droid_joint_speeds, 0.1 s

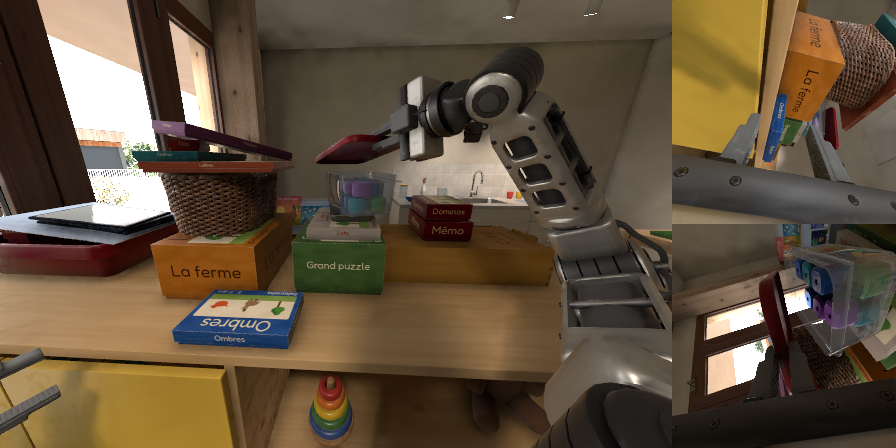R joints 101 87 -41 118 69 -81 127, 400 -432 331, 96 -19 -19, -18 7 -98, 13. L joints 100 45 -127 89 -134 -43 -45, 543 81 15, 31 -95 0, 0 0 100, 53. Torso joints 472. Camera 110 -62 292, 72 -64 -27, -66 -75 0

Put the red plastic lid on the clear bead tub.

[-0.10, -0.44, -0.09, -0.16, -0.74, -0.45, 0.23, 0.92, -0.01, 0.00, 0.00, 0.01, 0.00, 0.01, -0.02, 0.51, 0.004]
